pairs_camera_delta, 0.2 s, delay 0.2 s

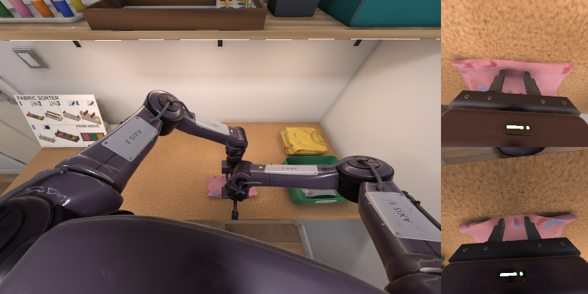R 60 233 713, 0 39 92, -100 1 0, 42. L 61 166 760, 0 75 66, 100 -1 1, 41. Base. Camera 729, 0 -59 -81

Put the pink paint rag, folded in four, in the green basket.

R: position x=+0 y=+1 z=+3 rotation rx=+0.0 ry=-0.2 rz=+0.1 grip=-1 | L: position x=-1 y=+2 z=+3 rotation rx=-0.1 ry=+0.3 rz=+0.4 | base forward=+0 left=+0 turn_left=+0.0
